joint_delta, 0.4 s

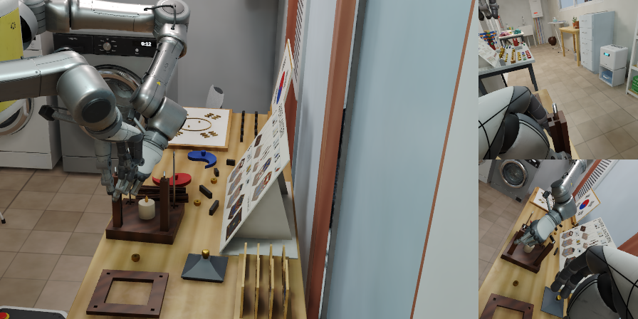R joints 35 96 -29 124 121 -59 -40, 482 -353 301, 1 0 -100, 27 96 0, 45, tips 14 20 134, 26 81 135, 7 81 135, -11 43 71. L joints 82 36 -98 114 116 -26 -14, 402 -68 116, -45 -6 -89, -1 100 -6, 5, tips 16 -36 134, 17 -66 136, 7 -49 67, -11 -47 60. Torso joints 760. Base. Camera 775 -1409 842, -5 91 -41, 100 8 4

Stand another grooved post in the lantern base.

R500500500500500500500501t500500500i500500500m500500500r500500500 L498502502499501497497504t500504500i500496500m500500500r500501500 B500500500
